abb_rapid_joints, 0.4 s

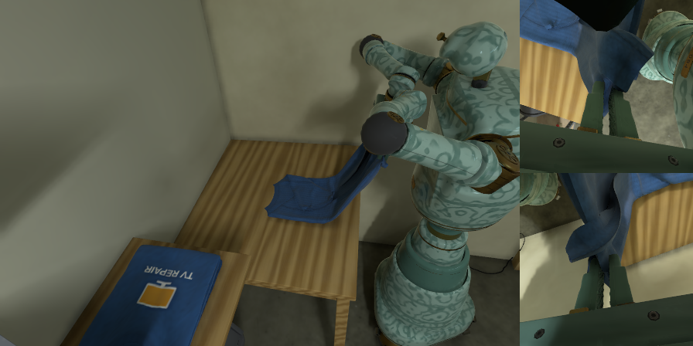R joints 109 28 -84 144 149 -130 73, 271 -136 351, 20 -21 -96, 98 -1 21, 8. L joints 125 22 -97 140 124 -86 52, 271 46 349, 21 -10 -97, -98 0 -21, 8. Torso joints 399. Base. Camera 372 951 1042, 27 -72 -64, -96 -25 -12
T_ROB_R: MoveAbsJ [109.0,28.5,-84.0,143.6,149.2,-129.6,73.3], vmax, fine, tool0;
T_ROB_R: g_MoveTo 8.3;
T_ROB_L: MoveAbsJ [125.0,22.3,-96.7,140.4,123.6,-85.9,51.7], vmax, fine, tool0;
T_ROB_L: g_MoveTo 8.2;
Set_torso [399.3];
Set_base [0.0,0.0,0.0];

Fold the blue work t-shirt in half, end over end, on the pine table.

T_ROB_R: MoveAbsJ [108.5,28.8,-84.2,142.9,148.8,-130.0,72.6], vmax, fine, tool0;
T_ROB_R: g_MoveTo 7.2;
T_ROB_L: MoveAbsJ [124.4,22.7,-97.0,139.8,123.4,-86.1,50.9], vmax, fine, tool0;
T_ROB_L: g_MoveTo 7.4;
Set_base [-60.7,0.0,0.0];
